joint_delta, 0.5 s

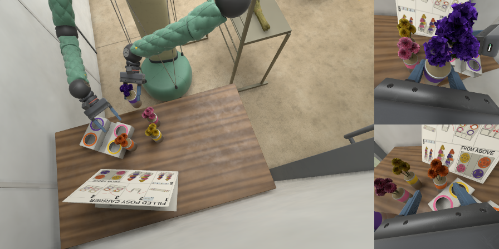R joints 15 22 -20 102 -142 52 -13, 831 -155 178, 67 48 -57, 58 -82 0, 79. L joints 82 22 -125 113 3 -72 -65, 706 -51 188, 81 -21 -55, -25 -97 0, 53. Torso joints 938. Base. Camera 1168 247 1059, -32 -4 -95, 9 99 -7

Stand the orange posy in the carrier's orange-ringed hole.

R499486487447501454473500 L501500500501500500500491 B500500500
